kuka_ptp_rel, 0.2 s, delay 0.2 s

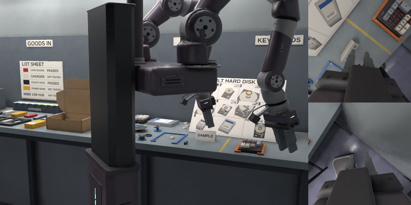R joints 20 31 51 109 -1 -30 -18, 340 -287 948, 30 -10 -95, -3 -100 9, 28. L joints -7 43 37 115 -2 -33 -15, 359 146 937, 29 -5 -95, -40 -92 -7, 28. Torso joints 889. Base. Camera -491 -983 1245, 45 88 -15, 89 -46 0

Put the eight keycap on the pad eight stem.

R: PTP_REL {A1 -0.04, A2 0.01, A3 -0.03, A4 -0.02, A5 0.04, A6 0.06, A7 0.00}
L: PTP_REL {A1 10.33, A2 0.11, A3 -0.25, A4 1.44, A5 -0.62, A6 5.05, A7 -1.49}
